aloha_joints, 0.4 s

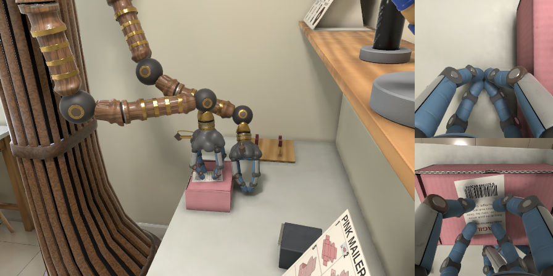R joints -57 3 33 92 -2 -92 -24, 522 -39 864, 4 0 -100, 67 74 2, 45, tips 0 -33 181, 32 1 180, 0 32 180, -31 0 179. L joints -38 20 42 57 16 -66 37, 666 -10 791, 14 -47 -87, -72 -65 24, 7, tips 0 13 179, 13 0 179, 0 -13 179, -13 0 179. Torso joints 629. Base. Camera 735 -1123 1490, -18 90 -40, 98 19 -2
[-0.666, 0.356, 0.726, 0.997, 0.282, -1.153, 0.647, 0.04, 0.000, 0.013, 0.179, 0.013, 0.000, 0.179, 0.000, -0.013, 0.179, -0.013, 0.000, 0.179, -0.997, 0.045, 0.579, 1.599, -0.044, -1.600, -0.415, 0.23, 0.000, -0.033, 0.181, 0.032, 0.001, 0.180, 0.000, 0.032, 0.180, -0.031, 0.000, 0.179, 0.629, 0.000, 0.000, 0.000]

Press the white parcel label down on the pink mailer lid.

[-0.674, 0.350, 0.725, 1.004, 0.285, -1.145, 0.649, 0.03, 0.000, 0.012, 0.179, 0.013, 0.000, 0.179, 0.000, -0.013, 0.179, -0.012, 0.000, 0.178, -0.996, 0.022, 0.577, 1.599, -0.036, -1.565, -0.405, 0.23, 0.000, -0.035, 0.181, 0.031, 0.000, 0.179, 0.000, 0.030, 0.179, -0.030, 0.000, 0.179, 0.629, 0.000, 0.000, 0.000]
